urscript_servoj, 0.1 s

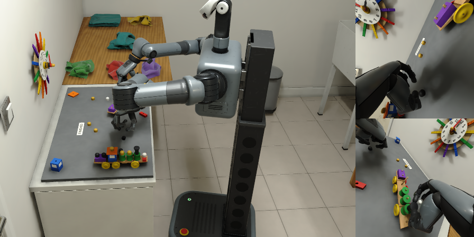R joints 13 67 -19 129 64 -63 8, 511 -215 97, 0 0 -100, 76 65 0, 8, tips 17 28 108, 25 61 109, 6 45 64, -14 43 56. L joints 82 43 -91 117 -136 106 -85, 445 108 53, 2 47 -88, -98 -18 -12, 10, tips 17 -28 108, 26 -65 109, 6 -44 75, -13 -40 66. Torso joints 610. Base. Camera 28 1480 1073, 10 -83 -55, -99 -14 3
servoj([0.2302, 1.1616, -0.3397, 2.2433, 1.1135, -1.0951, 0.1329]) # right
rq_move(233) # right
set_thumb([0.017, 0.028, 0.108]) # right
set_index([0.025, 0.061, 0.109]) # right
set_middle([0.006, 0.045, 0.064]) # right
set_ring([-0.014, 0.043, 0.056]) # right
servoj([1.4396, 0.7554, -1.5884, 2.0435, -2.3820, 1.8490, -1.4876]) # left
rq_move(229) # left
set_thumb([0.017, -0.028, 0.108]) # left
set_index([0.026, -0.065, 0.109]) # left
set_middle([0.006, -0.044, 0.075]) # left
set_ring([-0.013, -0.040, 0.066]) # left
set_torso([0.610])
set_base([0.000, 0.000, 0.0000])

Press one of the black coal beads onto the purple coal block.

servoj([0.2267, 1.1590, -0.3440, 2.2411, 1.1070, -1.0899, 0.1313]) # right
rq_move(255) # right
set_thumb([0.018, 0.034, 0.106]) # right
set_index([0.024, 0.053, 0.105]) # right
set_ring([-0.013, 0.043, 0.056]) # right
servoj([1.4898, 0.7196, -1.6738, 2.0294, -2.3557, 1.8775, -1.4550]) # left
rq_move(230) # left
set_index([0.025, -0.065, 0.110]) # left
set_ring([-0.013, -0.040, 0.067]) # left
set_torso([0.613])
set_base([0.000, 0.000, 0.0005])
